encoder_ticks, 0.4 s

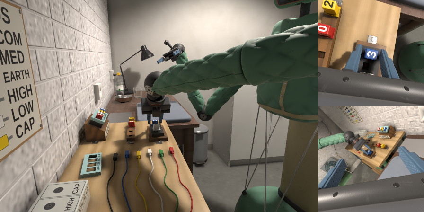R joints 19 29 34 131 -89 92 6, 583 -422 301, 64 73 -23, 63 -68 -38, 110. L joints 93 35 -104 101 -66 49 -43, 761 -23 50, -8 -56 -82, -99 14 0, 37. Torso joints 570. Base. Camera 947 765 320, -24 -94 -25, -97 26 -2
2264,2380,2437,3544,1030,3093,2119,110,3110,2446,860,3196,1293,2610,1555,37,570,0,0,2048

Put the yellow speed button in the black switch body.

2264,2380,2437,3544,1030,3093,2118,110,3124,2444,873,3194,1304,2627,1561,37,570,0,0,2048
